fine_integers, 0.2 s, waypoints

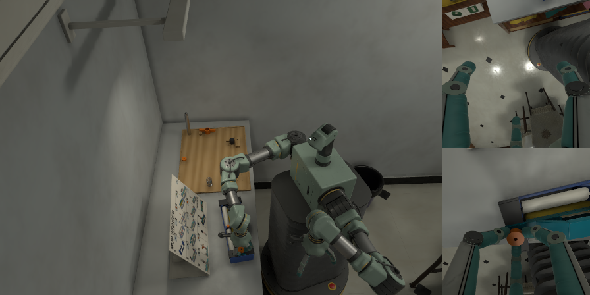R 453 110 88, -1 1 -100, -78 -62 0, 23, tips 0 -21 145, 17 9 144, -16 9 145. L 253 361 329, 0 0 -100, 0 -100 0, 142, tips 0 82 147, 71 -41 147, -71 -41 147. Base. Camera 718 918 1624, -18 -68 -71, -95 30 -6
45308,11041,8823,-28255,13681,130,2314,0,-2078,14521,1678,895,14434,-1638,946,14487,25308,36061,32888,31399,-1,-26,14210,0,8200,14657,7108,-4104,14654,-7107,-4104,14654,0,0,0

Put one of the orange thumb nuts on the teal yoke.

45491,11075,8779,-22352,22031,112,809,0,-1111,14088,755,106,13924,-601,22,13895,25346,36058,32887,31409,2,-20,14210,0,8202,14656,7110,-4105,14652,-7109,-4105,14653,18,10,-1
